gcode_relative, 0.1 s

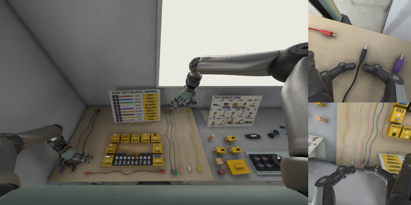R 596 -213 287, 0 0 -100, -25 97 0, 16, tips 0 -18 129, 23 103 129, 0 16 130, -23 103 129. L 276 556 3, -41 -22 -88, -26 96 -12, 14, tips 0 16 127, 23 -103 129, 0 -16 131, -23 -103 129. Base. Head 0 49. Camera 133 0 843, 66 0 -75, 0 -100 0

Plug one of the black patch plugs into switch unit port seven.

T1 G91 G1 X0.0 Y0.0 Z0.0 A0.0 B0.0 C0.0 S16.5
T2 G91 G1 X0.1 Y-0.7 Z1.0 A0.0 B0.0 C0.0 S6.7
